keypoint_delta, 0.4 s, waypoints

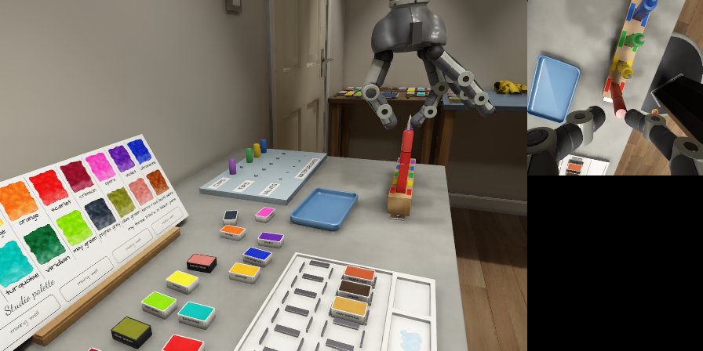R 243 124 628, 6 100 0, 99 -5 -15, 22, tips 0 -24 176, 30 121 160, 0 21 178, -30 121 159. Base. Camera 302, -1 34 94, 100 4 0

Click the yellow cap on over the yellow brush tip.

R375482588491498522504500524t500497500i500504497m500504500r500503497 B500500500
